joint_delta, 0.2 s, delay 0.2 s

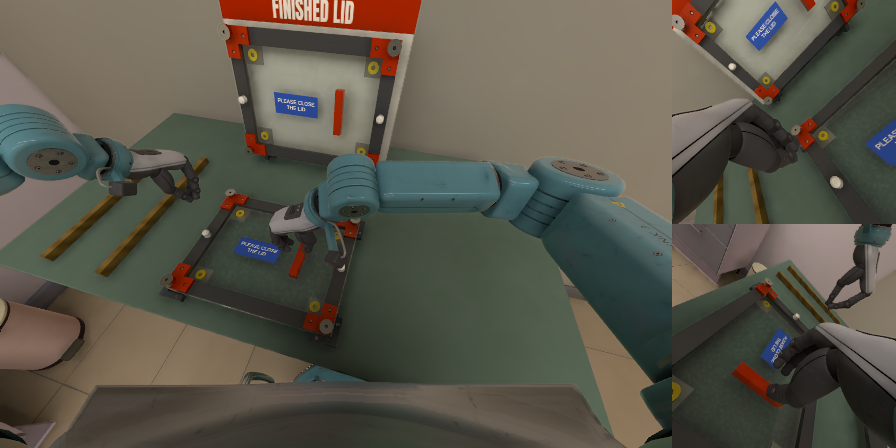R joints 82 17 -87 112 59 -60 24, 392 82 87, 3 0 -100, 28 96 0, 22, tips 14 28 124, 24 66 126, 7 66 126. L joints 96 78 -91 119 70 -54 30, 493 319 134, -1 0 -100, -95 31 1, 0, tips 16 -42 124, 23 -52 125, 7 -50 125. Torso joints 257. Base. Head 0 55. Camera 161 0 500, 57 0 -82, 0 -100 0

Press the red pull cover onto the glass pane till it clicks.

R503500507492522500494498t501502500i500497500m500497500 L500500500500500500500501t500497499i500501500m500501500 B500500500 E501500
